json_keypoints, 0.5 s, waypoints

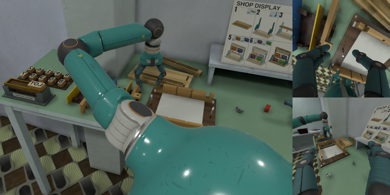R 456 -165 247, 35 93 -7, 94 -35 -1, 126, tips 0 -75 146, 12 74 147, -12 74 147. L 469 349 114, -1 1 -100, 52 -86 -2, 55, tips 0 37 145, 12 -36 146, -12 -36 147. Base. Camera -293 57 691, 72 29 -63, 40 -91 5
{"right": {"points": [413.6, -276.9, 255.7, 387.3, -139.2, 248.0, 524.0, -190.5, 246.9], "thumb": [0.0, -74.9, 145.6], "index": [11.5, 73.6, 146.7], "middle": [-11.5, 73.6, 146.7]}, "left": {"points": [469.9, 347.7, 233.6, 488.1, 317.0, 113.0, 449.2, 381.6, 114.2], "thumb": [0.0, 36.8, 145.4], "index": [11.5, -35.6, 146.4], "middle": [-11.5, -35.7, 146.7]}, "base": [0.0, 0.0, 0.000]}

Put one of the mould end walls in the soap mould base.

{"right": {"points": [413.6, -276.9, 255.8, 387.2, -139.1, 248.0, 524.0, -190.5, 246.9]}, "left": {"points": [434.4, 395.1, 209.6, 440.2, 357.8, 89.6, 429.1, 432.7, 89.7], "thumb": [0.0, 37.0, 145.4], "index": [11.5, -35.9, 146.4], "middle": [-11.5, -35.9, 146.7]}, "base": [-0.2, 0.2, 0.000]}
